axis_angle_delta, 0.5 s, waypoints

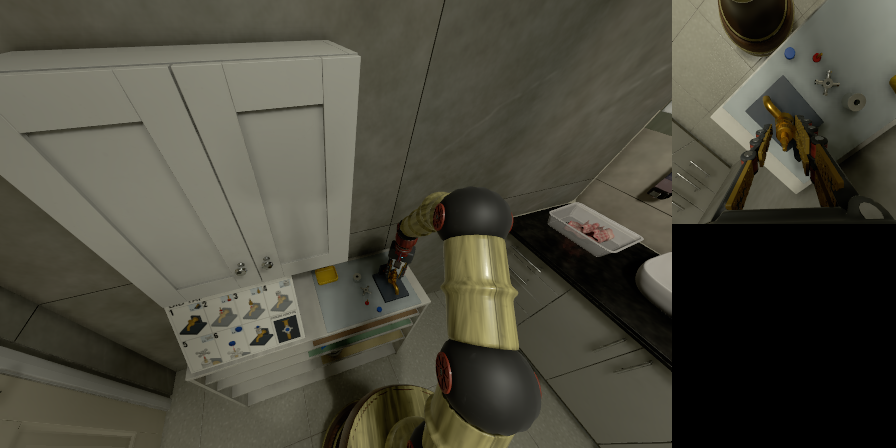R 601 -77 121, 0 0 -100, 40 92 0, 37. Camera 61 189 964, 71 -1 -70, -2 -100 0

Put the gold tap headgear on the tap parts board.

position: 0.0 0.0 0.0; rotation: 0.00 0.00 -1.00 56.0; gripper: 0.0
